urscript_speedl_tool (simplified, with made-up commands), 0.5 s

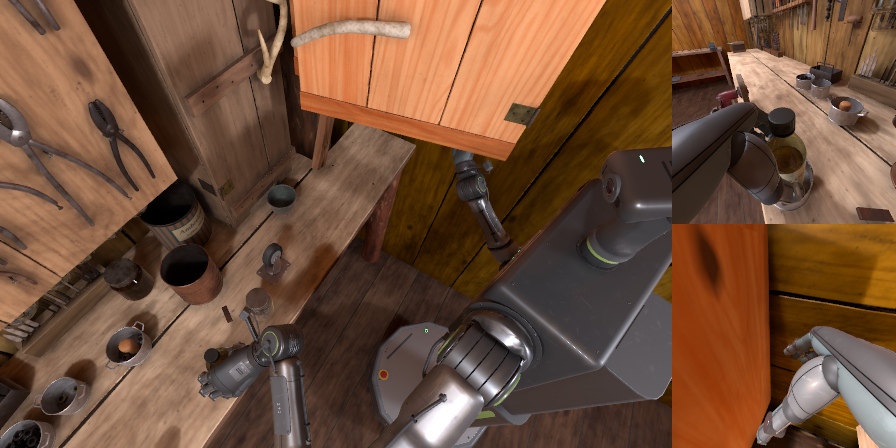R 376 731 886, -71 -51 49, 58 -3 81, 114, tips 18 -13 147, 25 124 148, 5 125 149, -15 125 145, -33 123 122. L -281 931 167, -42 86 29, 65 5 76, 78, tips 18 -8 148, 25 -104 149, 5 -105 149, -15 -102 145, -32 -104 130. Camera 2032, 1 84 54, 100 -2 0

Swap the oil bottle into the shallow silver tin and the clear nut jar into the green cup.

right: speedl(in_tool([0.002, 0.000, -0.001, 0.00, 0.00, 0.00]), a=5)
right: rq_move(0)
right: set_thumb([0.000, 0.000, 0.000])
right: set_index([0.000, 0.000, 0.000])
right: set_middle([0.000, 0.000, 0.000])
right: set_ring([0.000, 0.000, 0.000])
right: set_little([0.000, 0.000, 0.000])
left: speedl(in_tool([-0.085, 0.008, -0.050, -0.12, 0.49, 0.40]), a=5)
left: rq_move(37)
left: set_thumb([0.000, 0.018, 0.000])
left: set_index([0.000, -0.017, 0.000])
left: set_middle([0.000, -0.016, 0.000])
left: set_ring([0.000, -0.021, 0.000])
left: set_little([-0.002, -0.021, -0.006])
